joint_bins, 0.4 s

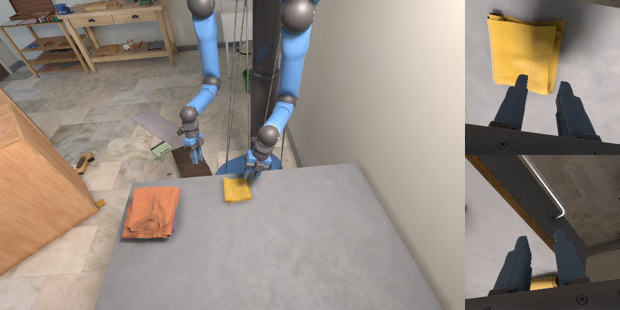R joints -20 -6 106 9 -78 -81, 450 -47 865, 30 27 -91, -93 -14 -35, 30. L joints 12 -11 118 14 -94 27, 412 233 893, 26 -19 -95, -56 77 -31, 36. Torso joints 749. Base. Camera 893 529 1643, -53 -42 -73, -57 82 -6

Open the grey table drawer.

149 120 116 143 159 55 81 92 141 118 98 121 159 97 128 128 128 128
